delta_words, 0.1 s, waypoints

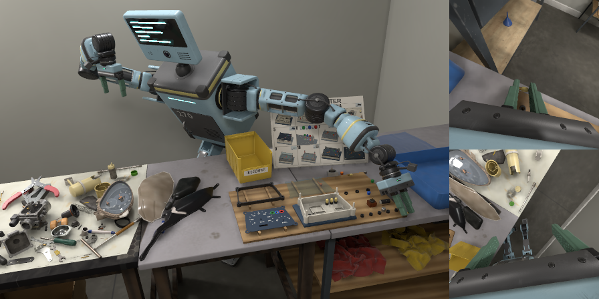R -505 417 1419, 0 100 0, -81 0 59, 110. L 573 761 937, 25 74 -63, -93 0 -37, 20. Base. Camera 792, -3 46 89, 100 7 0

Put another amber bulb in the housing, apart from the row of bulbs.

R up 1 away 1 tipaway 0 L left 4 up 15 away 20 cw 1 close 3 B500500500
